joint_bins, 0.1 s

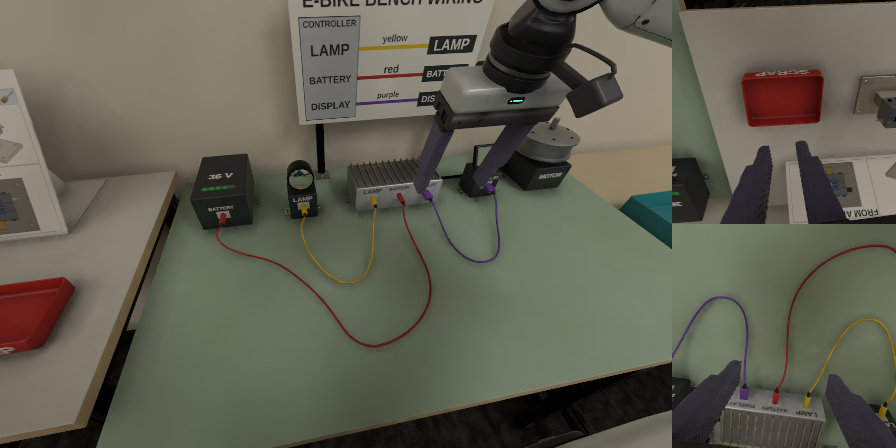R joints 112 62 -89 113 96 -97 56, 449 -294 200, 23 -2 -97, 10 99 0, 90. L joints 123 80 -90 112 95 -97 33, 439 401 258, 42 0 -91, 0 100 0, 26. Torso joints 323. Base. Head -16 44. Camera 149 -23 456, 69 -20 -69, -28 -96 0

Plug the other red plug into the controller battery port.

done
